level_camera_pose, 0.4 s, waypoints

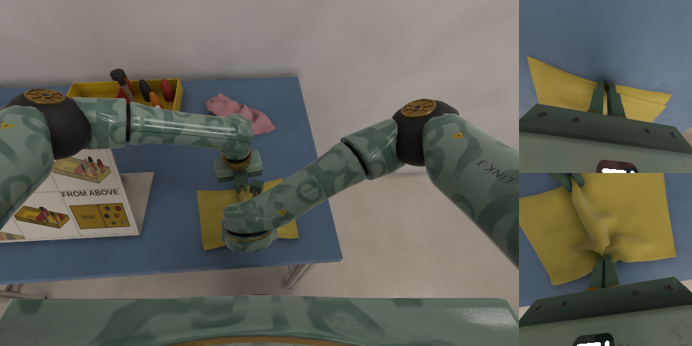R -22 568 192, -2 96 27, 100 0 6, 2. L -51 578 325, 1 100 -5, 98 0 21, 8. Base. Head 0 57. Camera 593, 0 84 54, 100 0 0
R495642298498596527600500506002 L487645331501600495598500521008 B500500500 E500500

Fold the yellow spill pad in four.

R495634298499597526600500506000 L487637331501600495598500521004
